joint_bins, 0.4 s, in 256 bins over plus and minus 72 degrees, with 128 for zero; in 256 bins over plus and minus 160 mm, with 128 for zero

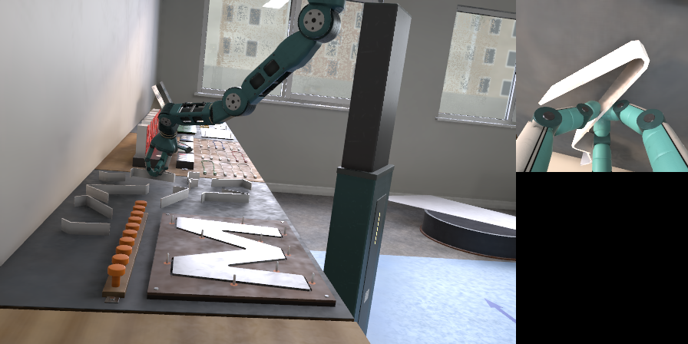R joints -3 36 45 -40 -61 -84, 648 -23 42, 28 9 -96, -29 96 0, 0, tips 0 -10 152, 5 3 150, -5 3 151. Torso joints 808. Base. Camera -447 1416 422, 42 -89 -19, -89 -44 11

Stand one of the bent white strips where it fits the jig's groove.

128 125 149 133 114 116 82 128 128 128 128 128 128 128 128 128 128 128 128 128
